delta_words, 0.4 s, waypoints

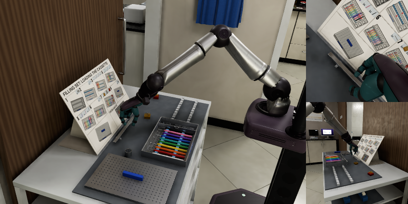R -75 723 1104, 2 100 0, -100 2 10, 12, tips 15 28 124, 15 66 126, 7 44 74, -10 40 66, -21 39 59. Base. Camera 1646, 2 48 88, 100 -5 0

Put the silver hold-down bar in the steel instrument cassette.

R left 19 down 14 away 19 cw 13 tipleft 1 open 1t500500501i500500500m500500500r500500499l501500499 B500500500
